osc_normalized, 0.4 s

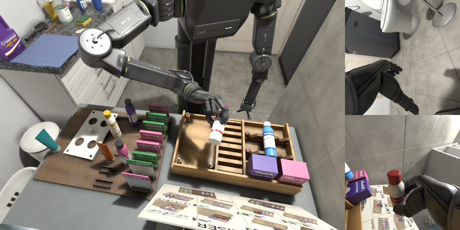R 524 -144 971, 90 2 -44, 37 51 78, 27, tips 13 18 105, 20 58 105, 6 57 105, -8 34 48, -18 34 43. L 83 319 392, -47 -15 -87, 25 -97 3, 81, tips 13 10 103, 18 -89 104, 3 -90 105, -11 -90 102, -24 -88 86. Base. Camera 822 -338 1428, -62 12 -78, 24 97 -4

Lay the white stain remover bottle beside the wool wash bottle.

[0.064, 0.533, -0.177, -0.305, -0.130, 0.137, 0.68, 0.000, 0.000, 0.000, 0.000, 0.000, 0.000, 0.000, 0.000, 0.000, 0.000, 0.000, 0.000, 0.000, 0.000, 0.000, 0.001, 0.002, -0.002, 0.000, 0.000, 0.000, -1.00, 0.000, 0.000, 0.000, 0.000, 0.000, 0.000, 0.000, 0.000, 0.000, 0.000, 0.000, 0.000, 0.000, 0.000, 0.000, 0.000, 0.000, 0.000]
